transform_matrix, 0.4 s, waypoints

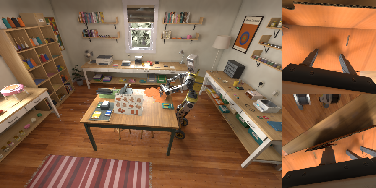R 394 -80 31, -2 34 -94, -7 94 34, 0. L 450 45 15, 1 0 -100, 11 99 0, 69. Base. Camera -3 1769 1234, 37 -74 -56, -89 -45 0
right matrix: -0.997 -0.072 -0.019 0.394 -0.074 0.938 0.338 -0.080 -0.007 0.339 -0.941 0.031; gripper: 0.000
left matrix: -0.994 0.105 0.008 0.450 0.105 0.994 -0.001 0.045 -0.008 0.000 -1.000 0.015; gripper: 0.069
base: 0.000 0.000 0.000

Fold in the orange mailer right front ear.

right matrix: -0.997 -0.072 -0.021 0.393 -0.075 0.937 0.340 -0.079 -0.005 0.341 -0.940 0.029; gripper: 0.002
left matrix: -0.995 0.101 0.008 0.450 0.101 0.995 -0.003 0.046 -0.009 -0.002 -1.000 0.001; gripper: 0.070
